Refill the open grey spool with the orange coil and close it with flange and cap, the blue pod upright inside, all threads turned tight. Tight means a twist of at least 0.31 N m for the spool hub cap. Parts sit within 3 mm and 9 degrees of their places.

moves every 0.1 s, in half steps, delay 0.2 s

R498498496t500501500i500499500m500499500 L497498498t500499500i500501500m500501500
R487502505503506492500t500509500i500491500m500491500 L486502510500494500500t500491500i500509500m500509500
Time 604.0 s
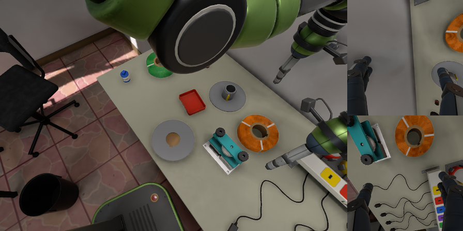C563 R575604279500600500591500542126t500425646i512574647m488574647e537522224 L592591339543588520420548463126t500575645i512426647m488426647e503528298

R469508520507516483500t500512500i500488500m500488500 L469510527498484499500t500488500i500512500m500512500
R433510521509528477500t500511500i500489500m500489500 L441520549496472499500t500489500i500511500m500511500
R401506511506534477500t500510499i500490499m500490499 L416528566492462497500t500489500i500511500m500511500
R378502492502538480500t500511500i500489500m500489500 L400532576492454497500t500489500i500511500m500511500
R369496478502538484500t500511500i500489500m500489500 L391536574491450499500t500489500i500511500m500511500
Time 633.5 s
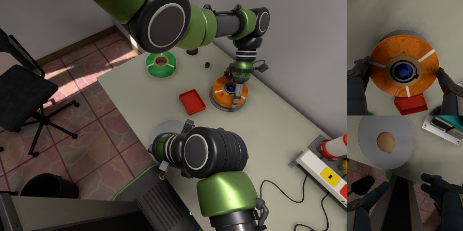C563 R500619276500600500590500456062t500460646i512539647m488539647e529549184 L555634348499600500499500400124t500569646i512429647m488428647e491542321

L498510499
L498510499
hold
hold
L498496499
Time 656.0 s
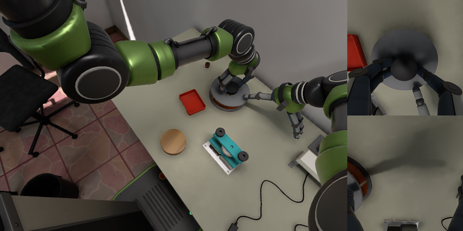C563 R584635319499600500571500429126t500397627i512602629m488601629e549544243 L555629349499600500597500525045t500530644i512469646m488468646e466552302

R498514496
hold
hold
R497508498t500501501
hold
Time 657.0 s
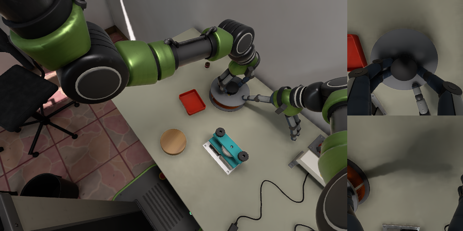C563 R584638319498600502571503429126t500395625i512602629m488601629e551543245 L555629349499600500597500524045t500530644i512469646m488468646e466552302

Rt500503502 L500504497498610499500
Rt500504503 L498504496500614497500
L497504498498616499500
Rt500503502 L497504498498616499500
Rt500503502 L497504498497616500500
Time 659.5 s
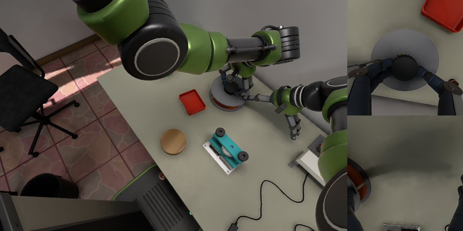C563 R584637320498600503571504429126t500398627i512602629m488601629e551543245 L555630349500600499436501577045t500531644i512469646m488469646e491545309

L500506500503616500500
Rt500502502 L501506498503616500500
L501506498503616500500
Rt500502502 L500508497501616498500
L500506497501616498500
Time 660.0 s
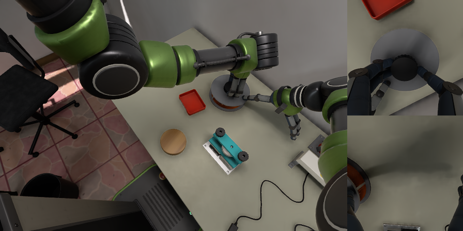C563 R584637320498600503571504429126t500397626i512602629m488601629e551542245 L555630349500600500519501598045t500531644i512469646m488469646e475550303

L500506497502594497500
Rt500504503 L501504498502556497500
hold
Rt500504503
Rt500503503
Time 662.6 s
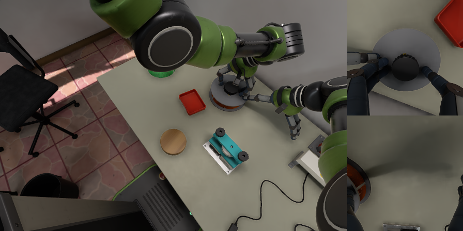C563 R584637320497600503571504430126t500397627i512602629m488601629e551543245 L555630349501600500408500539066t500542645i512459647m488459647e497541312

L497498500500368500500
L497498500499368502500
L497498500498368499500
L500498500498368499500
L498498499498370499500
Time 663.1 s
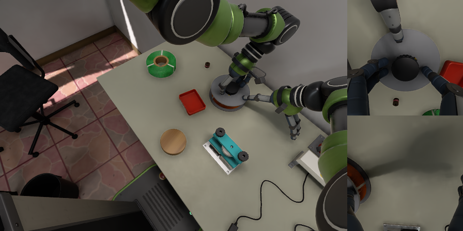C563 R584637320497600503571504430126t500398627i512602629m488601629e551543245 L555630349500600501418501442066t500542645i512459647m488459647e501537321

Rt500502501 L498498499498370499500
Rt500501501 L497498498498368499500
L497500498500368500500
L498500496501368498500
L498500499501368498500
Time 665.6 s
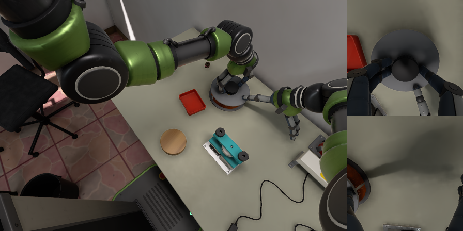C563 R584638320496600504571505430126t500396626i512602629m488601629e552542245 L555630350500600500597500525052t500535646i512466647m488466647e466552302

L498502499500530500500t500498499i500502499m500502499
Rt500507505 L498502499500562500500t500482496i500510497m500512497
L500500500500592500500t500469490i500520494m500521494
L500500500500614500500t500463485i500526492m500526492
L498500499500626500500
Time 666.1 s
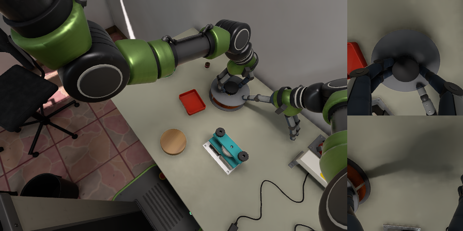C563 R584638320497600504571505429126t500397626i512602629m488601629e552542245 L554630349499600500600501507048t500535645i512471646m488469646e467552303

L498498499498632499500t500464486i500525492m500526492
Rt500505504 L497498500497634500500
L496498499497634500500
L496498499499634502500
L496498499499634502500
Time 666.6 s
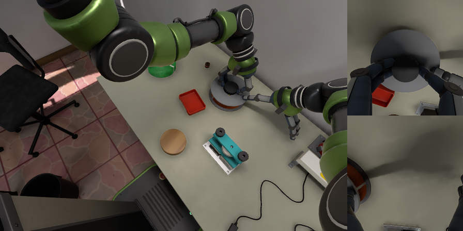C563 R584638320496600504571506430126t500398627i512602629m488601629e552542245 L555630349500600501572501431045t500533644i512472646m488470646e477548313

L494498501499634502500
L494498501499634504500
L496496502499634504500
L496496502499634504500
L496496502500634503500
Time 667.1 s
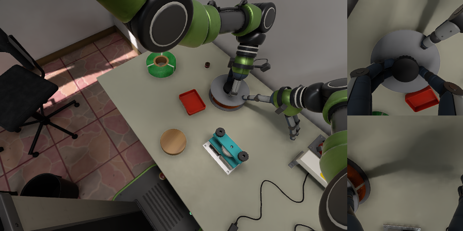C563 R584638320496600504571505430126t500397626i512602629m488601629e552542245 L555631349501600501468501405045t500533644i512471646m488470646e494540322

L496496502500634503500
L496496502502634504500
L496496502503634502500
L497496500502632501500
L497496500502632501500
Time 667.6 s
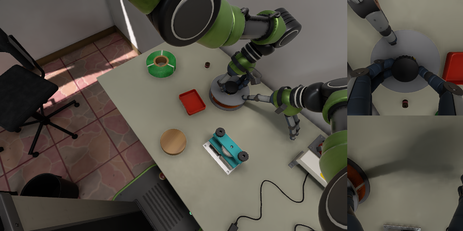C563 R584638320497600504571505430126t500396626i512602629m488601629e552542245 L555631349501600500402501479045t500532644i512471646m488470646e502537319

L497498500500632503500
Rt500507505 L497498500503634502500t500466487i500527491m500528491
L498496499502634501500
Rt500507505 L497496498502634501500
Rt500506505 L497496498502634501500
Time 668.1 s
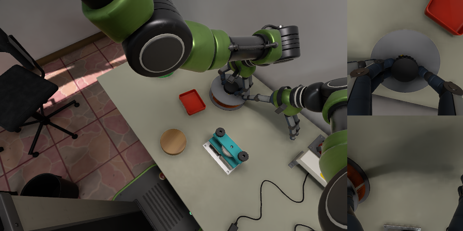C563 R584638320497600504571505429126t500397626i512602629m488601629e552542245 L555631350501600499431501573045t500532644i512471646m488469646e490545309

L498498499503634500500
L498498499501632498500
L497496498501624498500
L495496497501614498500
R502498501500502500500 L497500498500480500500
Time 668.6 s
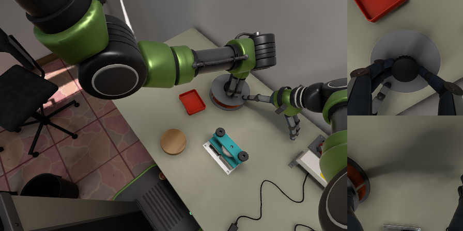C563 R584638320496600504571505430126t500396626i512602629m488601629e552542245 L555631350499600499527501596045t500532644i512471646m488470646e473551303

hold
Rt500508506
Rt500505504
Rt500504503 Li500525491m500529491
Lt500467488i500525491m500528491
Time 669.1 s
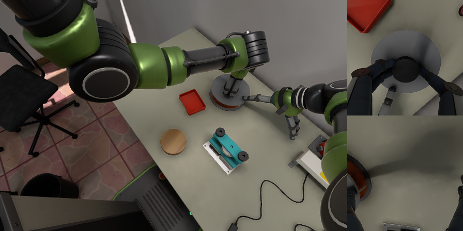C563 R584638320494600505572508431126t500400629i512602629m488601629e552542245 L555631350499600500538501592045t500533645i512473646m488470646e471551302

R495502494t500503502 Lt500484496i500512497m500514497
R496500495t500502502 Lt500501500i500500501m500500501
R496498495t500501501 Lt500502500i500499500m500499500
R496494495 L501496498t500503500i500498500m500498500
R498484496t500500501 L500484497t500503500i500497500m500497500
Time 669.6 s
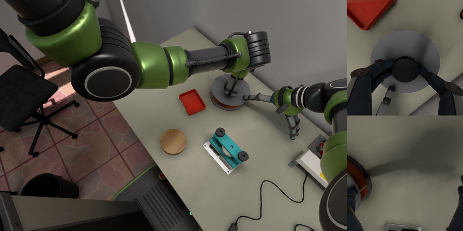C563 R584637320495600505571507429126t500400629i512602629m488601629e552542245 L555631350499600499536501593047t500534645i512472646m488468647e472551303

R501472496498498496500 L500464497t500508501i500488500m500491500
R509454487495498494500t500498498 L487440491t500516500i500477499m500483499
R520438475491500491500 L470420484501500498500t500522500i500474499m500478499
R528424468491500491500t500498497 L446412469t500516500i500482500m500483500
R530414468493500493500 L427416458
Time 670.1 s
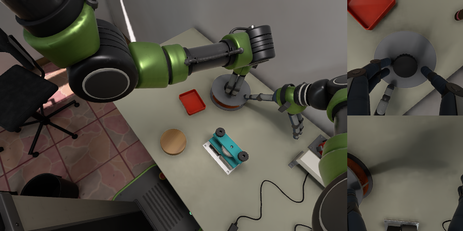C563 R584634319496600503571505430126t500399629i512602629m488601629e550544242 L555627350499600500536501593061t500541645i512464647m488462647e470552302

R525416471t500499499 L422428454
R518428478 L429442459
R511452488 L451462472
R506476495 L474482484
hold
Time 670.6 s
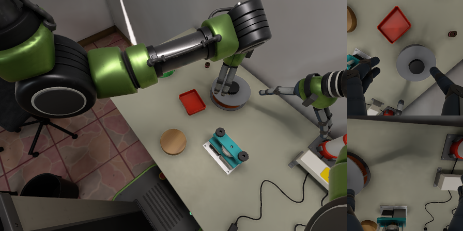C563 R590616313502600499571498430126t500398628i512602629m488601629e547547236 L541608342501600500536499593100t500559645i512442647m488442647e453553295

R501498498
hold
L498498499
hold
hold
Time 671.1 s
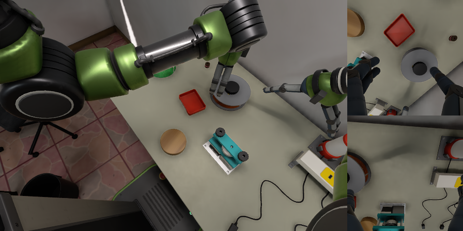C563 R591613312501600498571498430126t500398627i512602629m488601629e547547236 L538606340500600500536500593100t500559645i512442647m488442647e450553294

hold
hold
L498500499
hold
hold
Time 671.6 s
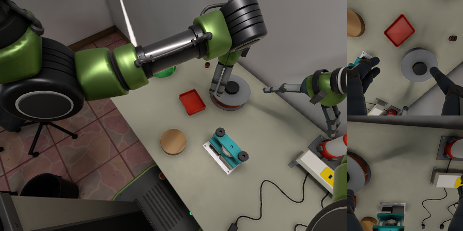C563 R591613312501600498571498430126t500398627i512602629m488601629e547547236 L538605340500600500536500593100t500559645i512442647m488442647e450553294

hold
hold
hold
hold
hold
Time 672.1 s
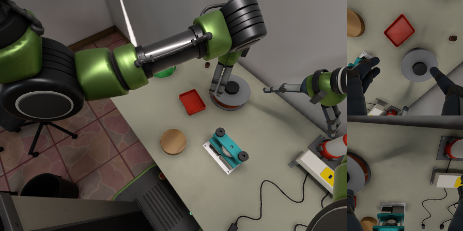C563 R591613312501600498571498430126t500398627i512602629m488601629e547547236 L537606340500600500536500593100t500559645i512442647m488442647e450553294

done
